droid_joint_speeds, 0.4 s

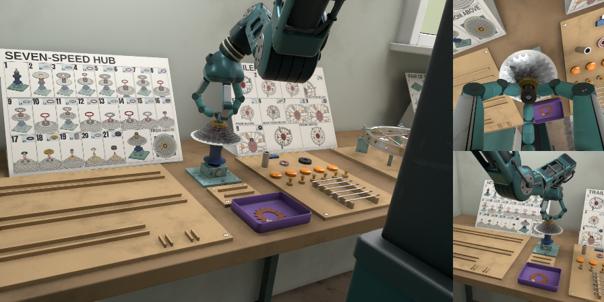R joints 26 33 74 36 -89 118, 562 -164 147, 0 -1 -100, -75 -66 1, 30, tips 0 -23 137, 20 12 137, -20 12 136. Torso joints 776. Base. Camera -198 317 367, 79 -53 -32, -52 -84 11

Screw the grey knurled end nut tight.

[-0.02, 0.57, -1.11, 0.00, -0.85, -1.92, 0.82, 0.000, 0.007, 0.000, -0.008, -0.006, 0.000, 0.004, -0.001, 0.000, 0.000, 0.000, 0.000, 0.000]
